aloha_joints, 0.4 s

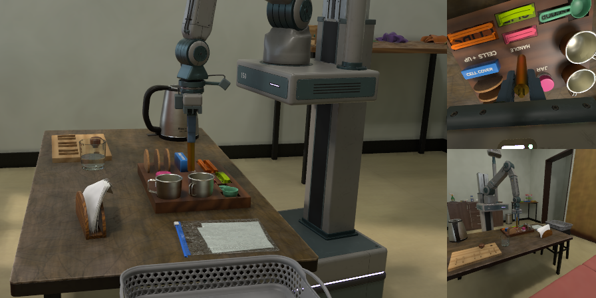R joints -26 48 -3 122 13 11 -151, 434 161 148, -1 0 -100, 31 95 0, 19. Torso joints 439. Base. Camera 985 1555 512, -41 -88 -26, -91 41 4
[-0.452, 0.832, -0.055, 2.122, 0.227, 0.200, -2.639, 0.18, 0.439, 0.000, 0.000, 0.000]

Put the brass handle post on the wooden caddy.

[-0.461, 0.843, -0.060, 2.123, 0.234, 0.182, -2.643, 0.09, 0.439, 0.000, 0.000, 0.000]
